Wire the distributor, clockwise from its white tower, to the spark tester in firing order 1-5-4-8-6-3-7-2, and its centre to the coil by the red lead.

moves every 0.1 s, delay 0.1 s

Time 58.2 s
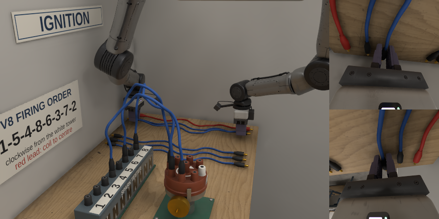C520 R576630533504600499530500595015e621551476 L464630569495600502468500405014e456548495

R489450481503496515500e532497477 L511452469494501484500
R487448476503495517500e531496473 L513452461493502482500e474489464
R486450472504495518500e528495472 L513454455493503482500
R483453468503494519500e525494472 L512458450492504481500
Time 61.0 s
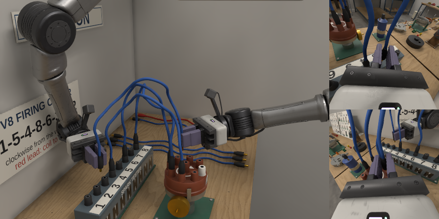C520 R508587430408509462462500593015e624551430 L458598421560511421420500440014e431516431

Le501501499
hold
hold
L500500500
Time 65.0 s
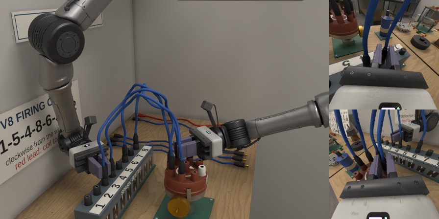C520 R506595430408508463463500593018e618552428 L460605421563509423423500436014e434522434

hold
hold
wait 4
R502499501 L499499501
R507497503 L497497503500501501500
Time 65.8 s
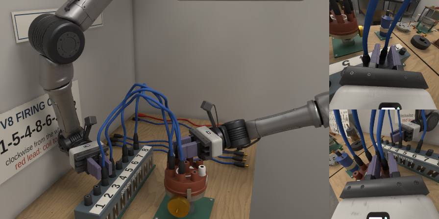C520 R506595430408508463463500593023e618552428 L460605421563509423423500436021e434522434

R514494507500500498500 L493494506501502504500
R522488512501501495500 L488488507503503509500
R528483519503502492500 L487483512506502515500
R532481528504503488500 L491482523509497522500
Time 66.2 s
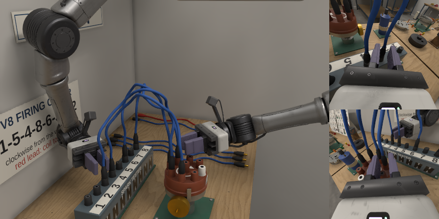C520 R512592433408512463463500593023e625551430 L457602423560515422421496439021e431518433

R535483537505504485500 L499487538511493525500
R534489543504505485500 L508495552510489524500
R532495545503506486500 L513501561510486522500
R529499544503506486500 L514504564510486518500
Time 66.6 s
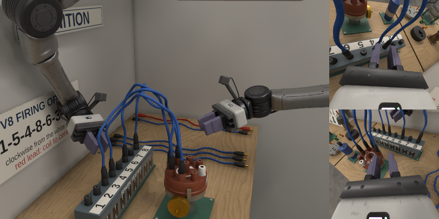C520 R526585448411533470469501595023e642547437 L456597438556547431431479430021e425505428

R527501543503506486500 L514506564510487515500e509517503
R526503543503506486500 L513508565511488513500
R526506543502506486507 L512508565512489512508
R525507544502507485500 L509506566514490511500
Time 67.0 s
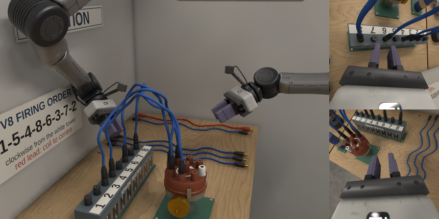C520 R539585467418553480478502597023e649544441 L462599466553569451452477415021e428511430

R525509544502508484500 L507506566515492509500
R525510544502508484500 L505506566516494508500
R525511545501508484500e499501520 L503505566516495508500
R525512545501508483500e497502523 L501505566516496508500
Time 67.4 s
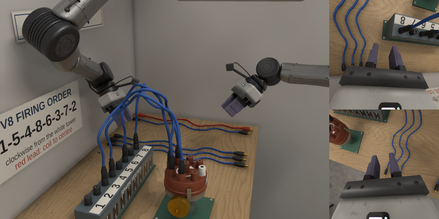C520 R550589486430571490490504599030e650544446 L465602495547585475466491407029e431522437

R525514545501508482500e494503524 L500505566516496509500
R524515545500508482500e491504525 L500505566515497509500
R524517545500509481500e489504526 L499506566514498509500
R523518545500509481500e487504528 L499507566512499510500
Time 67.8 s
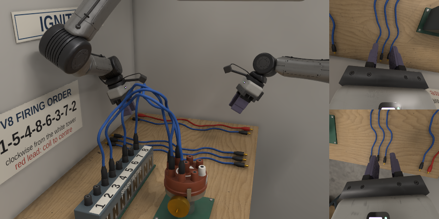C520 R561595506451587498503504600030e648545457 L466604524536593498471509405029e435532450

R522519543499509481500e485503529 L500508563508499512500
R521520543499509482500e482503531 L501510563505499513500
R520522543499509482500e479502532 L502512562502499514500
R518525541498508482500e475501533 L502516559499499515500
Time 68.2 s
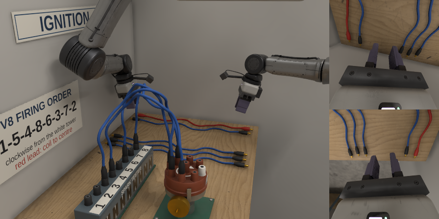C520 R571603525477597502518503598030e641547469 L466608553519598511470516406029e441541470

R515528536497507483500e473500531 L502519553496498515500
R512529528497506486500e473500527 L502522541495499513500
R508527518498505489500e477500520 L501521528495500510500
R504521508499503493500 L500518513496500507500
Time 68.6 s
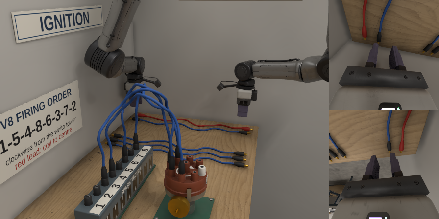C520 R578615541501600498529501596030e630547483 L466616576498600507469506405029e452546496

R501513503 L500512505
R500506501500500499500 L501506500499500501500
hold
hold
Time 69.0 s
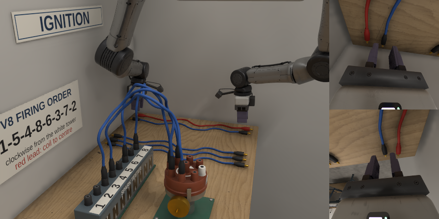C520 R579621543508600497532500595030e625547486 L467621580491600502469500405029e457546503

hold
hold
R501511499 L499511501
R501522499 L498522501500501500500
R500527499 L499527500
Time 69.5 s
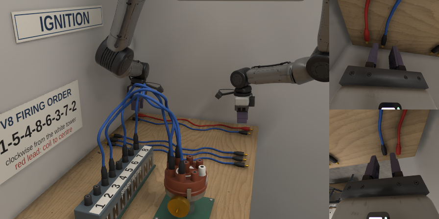C520 R579623543508600497532500595030e624547486 L466623580491600502469500405029e457547504

R500527500 L499527500
R500522500 L500522500
R500514500 L500514500
R500506500 L500507500
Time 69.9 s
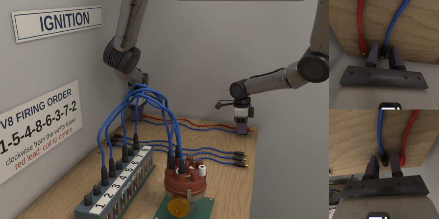C520 R579634543508600497531500595030e618548487 L466634580491600502468499405029e463547509

hold
hold
R500500500500500500471 L500500500500500500470
hold
hold
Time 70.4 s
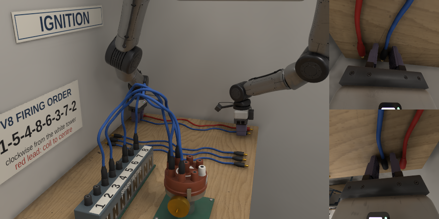C520 R579636543508600497531500595030e617548488 L466636580491600502468500405029e464547510

hold
hold
hold
hold
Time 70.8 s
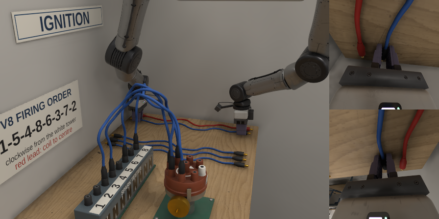C520 R579636543508600497531500595015e617548488 L466636580491600502468500405014e464547510

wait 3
R500494499500500501500 L501493499500500499500
R499485498501500503500e515499496 L501485498499500498500
R496473495501499506500e524499490 L504474493499499495500
R494462492501498509500e530500484 L508463489498498491500
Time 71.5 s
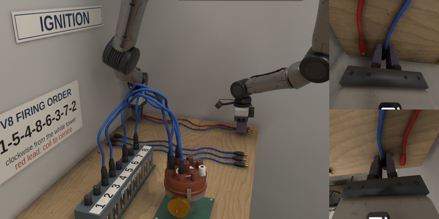C520 R579631542505600498531500595015e620548487 L467631579494600502468500405014e462547508

R491453483502497514500e536499476 L511454479497496486500
R488446476503497519500e539497470 L515447471497495482500
R486445468502496522500e538496466 L517446463498494479500
R485447463502495523500e534495465 L517449459498493478500
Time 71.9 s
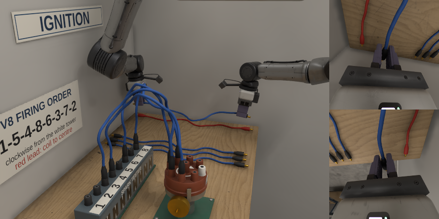C520 R575610535482598502527503596015e635547477 L472610569516599499475503403014e453547494

R482449458502494524500e531494463 L515452455498492477500
R480452454502494525500e527492462 L514456452498491477500
R478458449502493524500e522492461 L510463448499490478500
R477464444501493524500e518491460 L506469446500489479500
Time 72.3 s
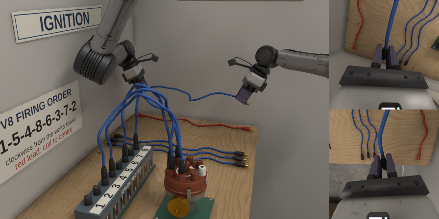C520 R567588516449586502516507598015e648545461 L478590550547588502489508401014e448545471

R475471441500493523500e514491461 L502477444500488480500
R475476440500493521500e511491462 L499482444501488481500
R474481439500493519500e507492464 L495488443501488483500
R473485438499494518500e504492465 L492493442501488484500
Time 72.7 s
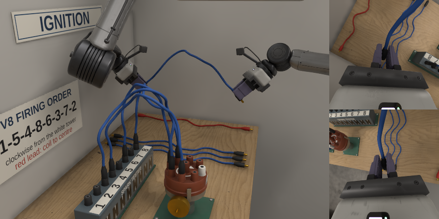C520 R556576490425566496503509600015e655541444 L478580526569572513509509401014e452539442

R472488437499494518500e501493467 L489498443502489484500
R473492438499495516500e499494470 L487502443503489484500
R472495439500496515500 L485505444502490485500e526478464
R472498439500496515500 L484509443502491485500
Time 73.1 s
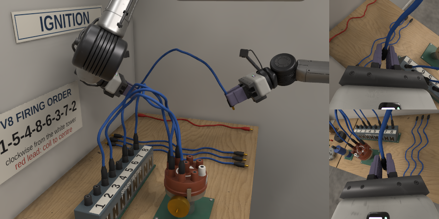C520 R544572463411545489492510599015e655538429 L473580500580553527527508404014e463528419

R470503441500498515500 L484513443503492485500
R469507445500500514500 L485517444503493484500
R471512456502503512500 L489519452502496485500
R475518469503505510500 L493521463502500487500
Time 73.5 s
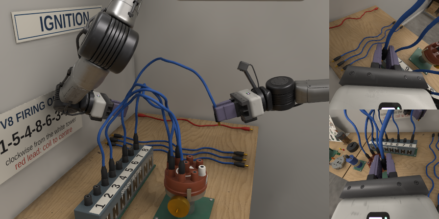C520 R531573438404524488489507599015e651538421 L466586476586532539540504408014e470521410

R479521483503507507500 L500521474502504489500
R481521491503507506500 L504520481501507490500
R481520495503507506500 L510518485501512491500
R479519498503507506500 L515515489502515493500
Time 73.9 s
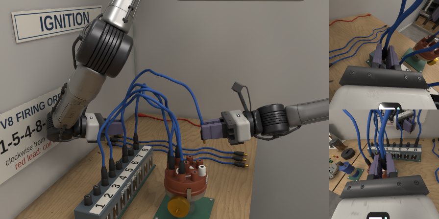C520 R522582431401514498499502600015e640540414 L467594464593516534534500406014e466525414

R481514500502505504500 L516511494502514495500
R486508500 L514507497500510498500e488502507
R493504501 L508503499500506499500e489498503
L502500500500502500500
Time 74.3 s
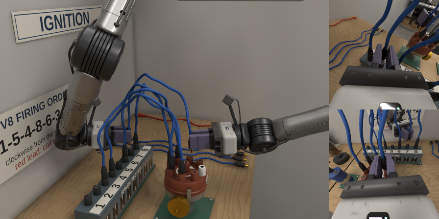C520 R514588431401509505505500600015e626541405 L473598462598509517517500401014e461528420

R500500500500500500500
L501500500
hold
hold
R500503500 L501504500
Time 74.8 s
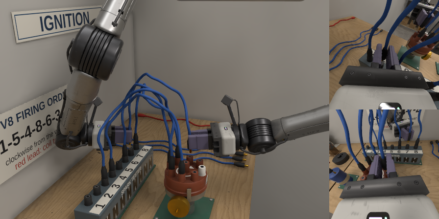C520 R514588431401509505505500600015e626541406 L473598462598509516516500401014e460528420

R500506501 L502508500
R500508501 L501509500
R500508500 L500508500
R500506499 L500506500
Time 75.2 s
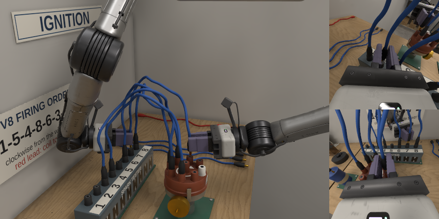C520 R514590431401509505505500600015e625541406 L473601462598509517517500401014e461530422

R500505500 L500505500
hold
hold
hold
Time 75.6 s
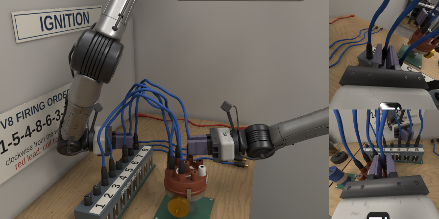C520 R514592431400508505505500600015e623542406 L473603462598509516516500401014e460531423

R502504500 L500504500
R503508500 L500507500500500501500
R504511501501501497500 L500507500499500502500
R506513501501501496500 L500507500499500503500
R507514501500501495500 L500507499499500503500
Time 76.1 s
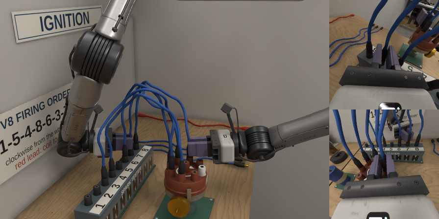C520 R514593431400508505505500600015e622542405 L473604462598509516516500401014e460532424

R508514502 L500506499499500503500
R508514502500500494500
R507512501
R505508501500500496500 L500503500499500501500
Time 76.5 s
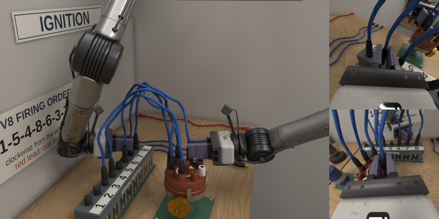C520 R514594431400508506506500600015e621542405 L473605462598510516516500401014e460532425

R502503500500500499500 L500502500500500500500
R501502500 L500501500
hold
R501502500500499499500
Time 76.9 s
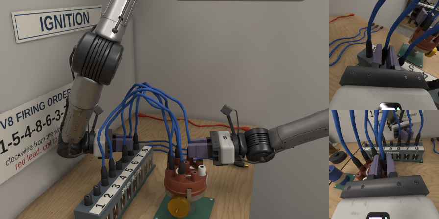C520 R514594431400508506506500600015e621542405 L473605462598509516516500401014e460532425

hold
hold
L500500500500500500500
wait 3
R501501500500500499510 L500500500500500500510
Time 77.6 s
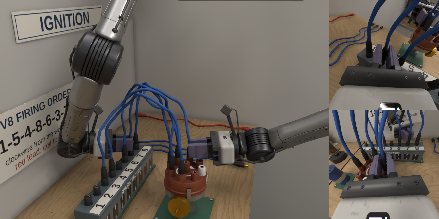C520 R514594431400508505505500600015e621542405 L473605462598509516516500401014e460532425

R501501500500500499508 L500501500500500500508
R501500500
hold
hold
R501500500 L499500500
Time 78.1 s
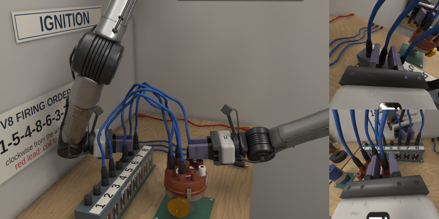C520 R514594431400508505505500600022e622542405 L473606462598509516516500401024e460532425

R505498500 L495498500500498501500
R512495500 L490494499500495502500
R521490503500498497500 L485488501501490507500
R528485507499497494500 L481482505501486512500
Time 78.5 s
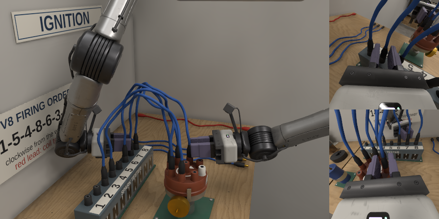C520 R517593431400509505505500600023e625541405 L471604462598510519520500402022e460531424

R533482518499496492500 L483479516500485517500
R533483528499495491500 L488479527499487521500
R532488540499495491500 L495482539498493522500
R530493546499496492500 L501486548497498521500
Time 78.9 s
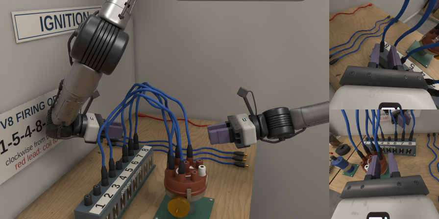C520 R530586438402520499499501600023e645540418 L464596468586533538538508408022e465522412

R528497551499496491500 L505491554496503520500
R528500554499497490500 L507495557496506520500e488512514
R528504557499499488500 L508498561496508519500e483519524
R528507557498500486508 L508500561496509518507e478523534
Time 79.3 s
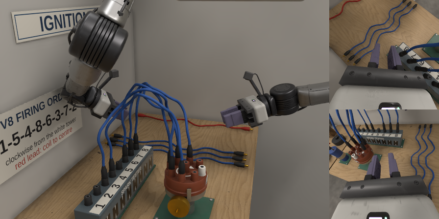C520 R543584460406534493493502600023e658538437 L466591491573560533531514406022e463522412

R526508558499501485500 L507503561497510518500
R525510558499501483500 L506507561498511518500
R526512557499502481500 L506509560498511518500
R526513558499504479500 L505510561499512517500
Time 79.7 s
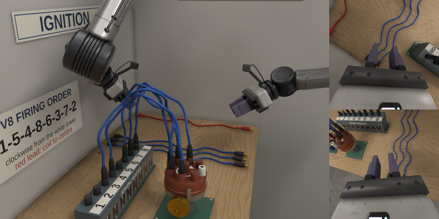C520 R555588485416554492495506600023e661537450 L469593518557580519512515402029e453533431

R525515557499505478500e494503534 L504512561499512517500
R524516557499505477500e490503538 L503514561499512517500
R524518557499506475500e486504539 L503515560499511517500
R524520557499507474500e481504540 L502516560499510516500
